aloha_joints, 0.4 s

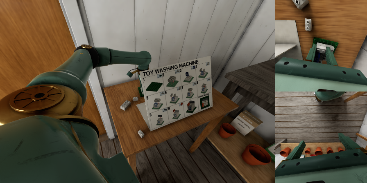R joints 103 55 -84 122 -125 118 -153, 430 -227 965, 0 0 -100, 0 100 0, 110. L joints 87 69 -92 74 114 -87 7, 507 521 808, 1 0 -100, 41 91 1, 30. Torso joints 255. Base. Head 55 42. Camera 149 68 1296, 43 61 -67, 82 -57 0
[1.523, 1.196, -1.614, 1.300, 1.993, -1.516, 0.129, 0.28, 1.792, 0.958, -1.458, 2.129, -2.185, 2.064, -2.662, 1.00, 0.255, 0.000, 0.000, 0.000, 0.959, 0.732]

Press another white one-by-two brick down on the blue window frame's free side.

[1.515, 1.192, -1.612, 1.292, 1.991, -1.508, 0.120, 0.27, 1.793, 0.957, -1.459, 2.127, -2.185, 2.065, -2.663, 1.00, 0.255, 0.000, 0.000, 0.000, 0.958, 0.732]
